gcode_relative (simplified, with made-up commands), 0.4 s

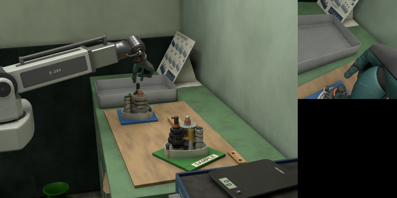R 619 287 186, -26 29 -92, 80 60 -4, 14, tips 15 24 122, 15 71 123, 6 36 86, -9 32 78, -18 32 70. Base. Camera 305 -1556 695, 18 93 -31, 98 -20 -4

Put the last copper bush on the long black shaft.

G91 G1 X-8.5 Y-17.0 Z21.3 A-6.7 B-4.8 C-0.7 S28.3
M100 (thumb) -0.4 -11.0 0.0
M100 (index) 0.1 11.7 0.1
